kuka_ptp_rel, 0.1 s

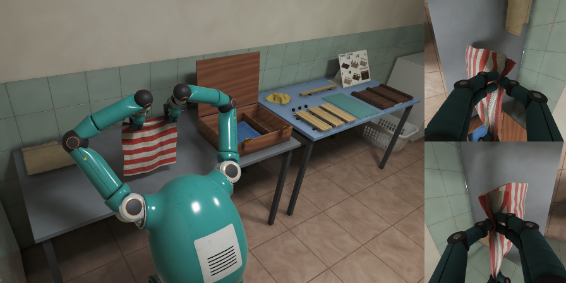R joints 167 60 -63 105 108 -114 -94, 403 -81 383, 58 -1 -81, -81 1 -58, 0, tips 0 -10 145, 12 6 146, -12 6 146. L joints 168 61 -65 105 -71 113 84, 405 87 383, 57 1 -82, 82 0 57, 1, tips 0 16 145, 12 -2 145, -12 -3 145. Torso joints 298. Base. Camera -794 521 1153, 67 -49 -55, -55 -83 8

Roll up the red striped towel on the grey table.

L: GRIP(0.0)
